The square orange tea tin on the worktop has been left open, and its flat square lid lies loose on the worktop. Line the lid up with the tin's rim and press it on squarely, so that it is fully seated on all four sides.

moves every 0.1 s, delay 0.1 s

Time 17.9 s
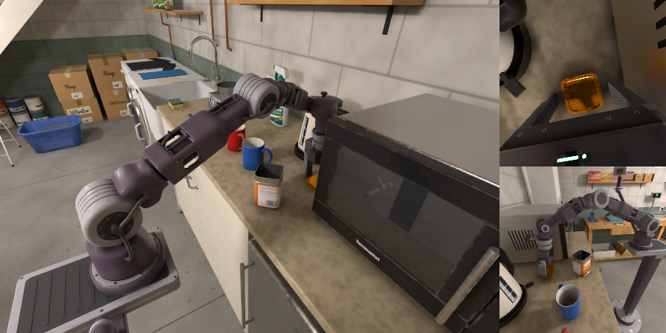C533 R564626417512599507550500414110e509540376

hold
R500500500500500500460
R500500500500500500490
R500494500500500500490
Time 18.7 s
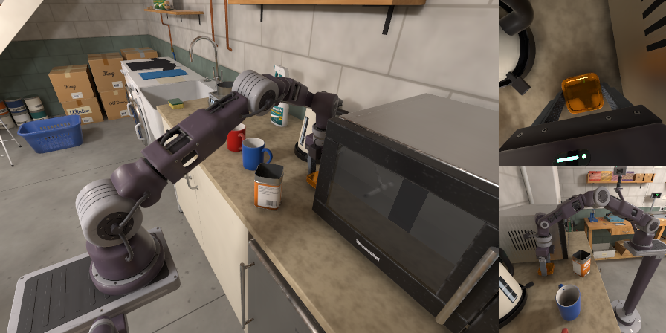C533 R563619416512599507549500413081e506534374

R477451490498516498500
R471454488498520498500
R469456486497522498500
R465459485498523499500
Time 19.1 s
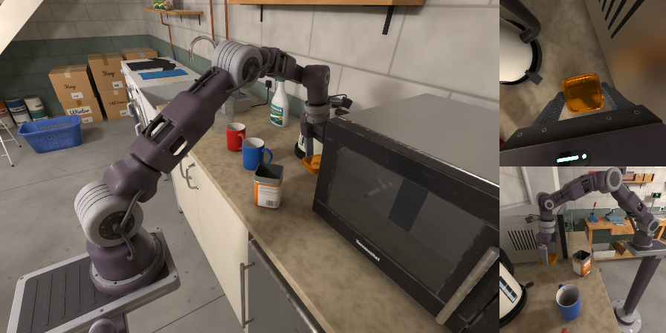C533 R554601413517599502530497405081e494519372

R462463483498522499500
R458470481498522498500
R454478480497522498500
R451486479497522498500
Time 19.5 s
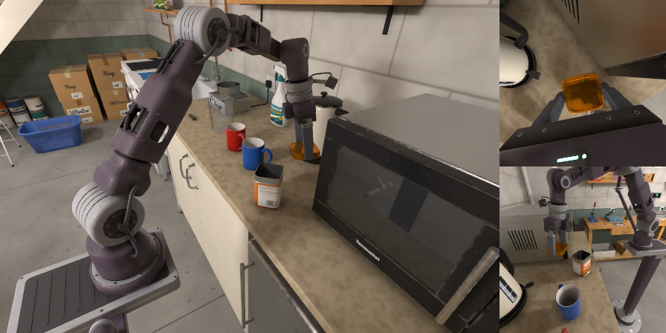C533 R540587406519598495502495400081e480506368

R449494479497522499500e465478486
R455501481498518499500
R464506485499512500500
R478507491
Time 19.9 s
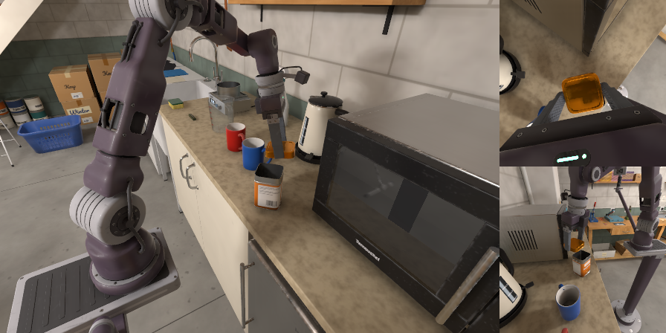C533 R523585399520597488476493403081e468499363

R489505496
hold
hold
hold
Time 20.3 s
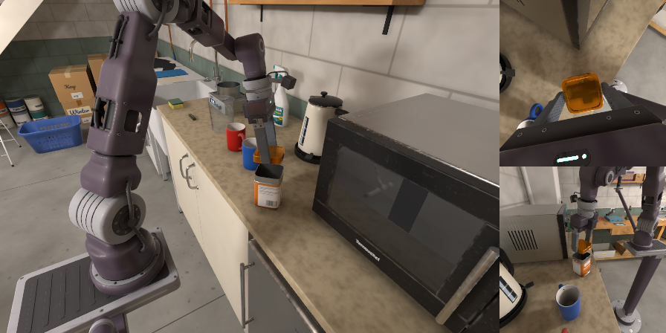C533 R519587397519597487474493404081e467498363

R501509500
R501517500
R501522500
R500520501500500499500
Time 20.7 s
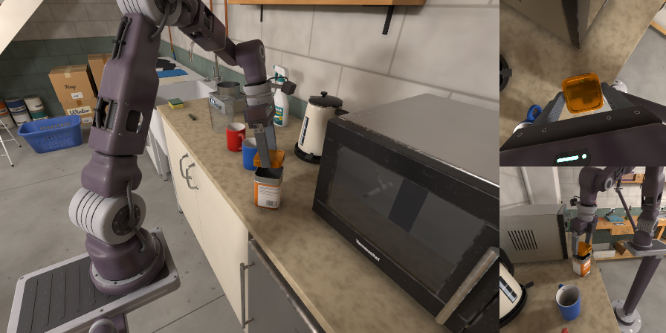C533 R519592397519597487474492404081e468499365

R500517500
R500512500
R500506499
R501503498
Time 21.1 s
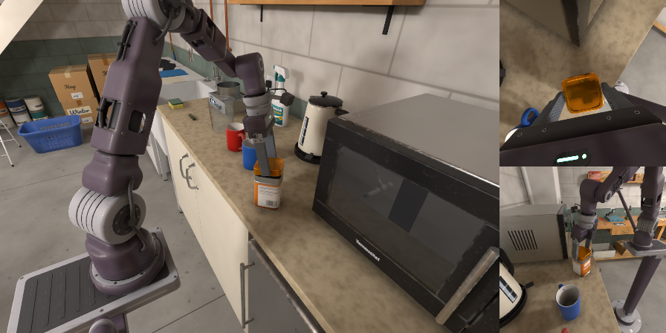C533 R519597397519597487474492404081e468501367

hold
R502501498501500501500
R501501499503500502500
R501503499505500503500
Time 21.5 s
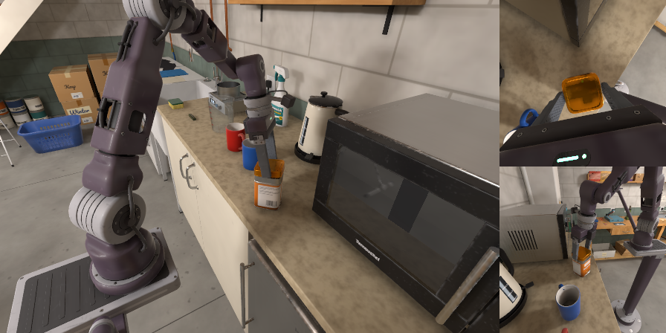C533 R520597396518598489474494404081e469500366

R500504499506500503500
R500506500506500504500
R500507501504500503500
R499509501
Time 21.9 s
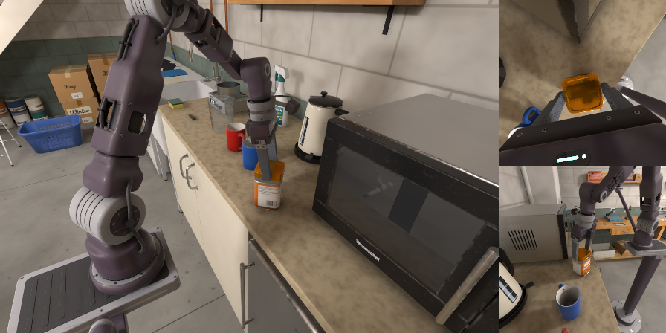C533 R520599396514599496474500403081e471500364

R499510501501500500500
R500510500
R500509500
R500510500
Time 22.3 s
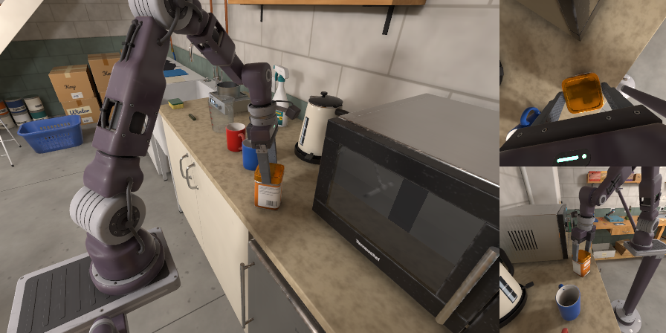C533 R519601397514599497474500403081e472500364

hold
R500509500
hold
hold
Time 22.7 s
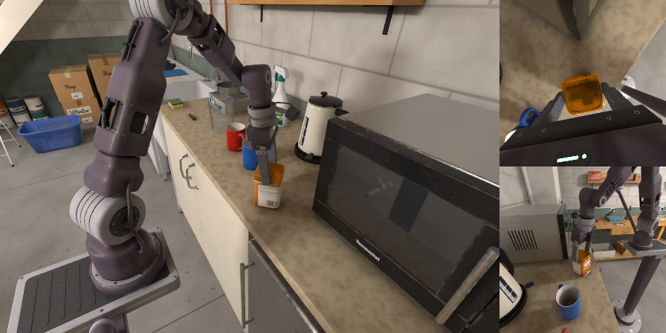C533 R520602397514599497474500404081e472501365

R500503500
R500499500
R500496500
R500493500
R500493501
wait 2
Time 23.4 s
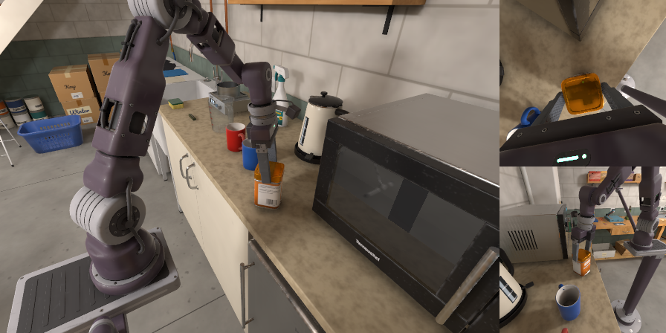C533 R519601397514599497474500403081e471500364

hold
R500503500
R500507500
hold
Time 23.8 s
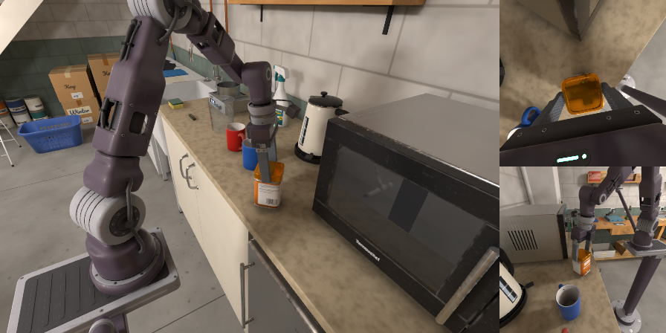C533 R519602397514599497474500403081e472500364

R500503500
hold
hold
R500501500500500500529
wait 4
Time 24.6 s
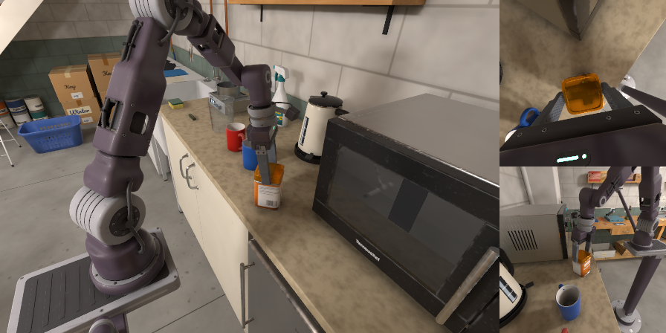C533 R519602397514599497474500403098e472501365

hold
R500498500
R500492500
R500484500
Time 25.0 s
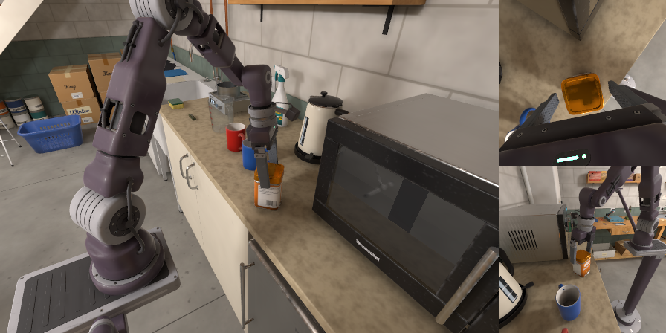C533 R519602397514599496474500403110e472500364

R500472500
R500462500
R500457500
R500458499
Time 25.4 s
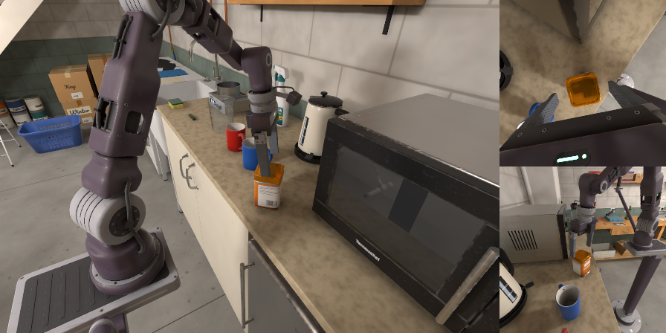C533 R519589397514599497474501403110e469497359

R500466499
R500476500
R501487500
hold
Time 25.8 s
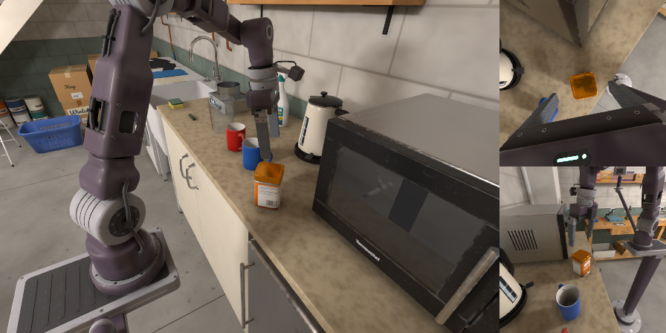C533 R519579397514599497474501403110e467496357

hold
hold
hold
hold
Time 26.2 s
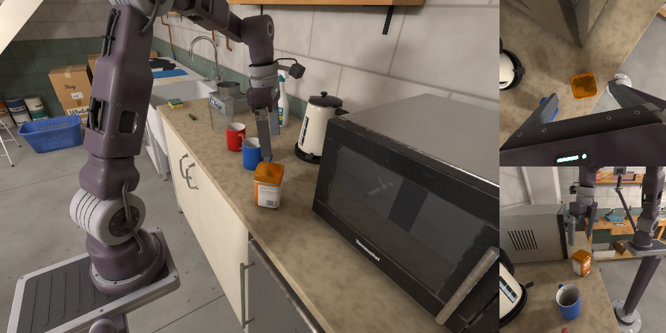C533 R519579396514599497474500403110e467496357

hold
hold
hold
hold
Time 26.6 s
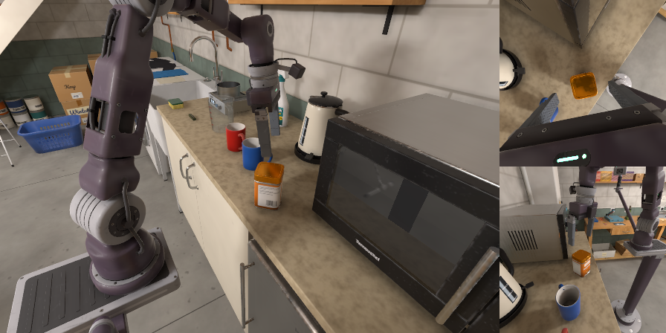C533 R519579396514599497474500403110e467496357

done
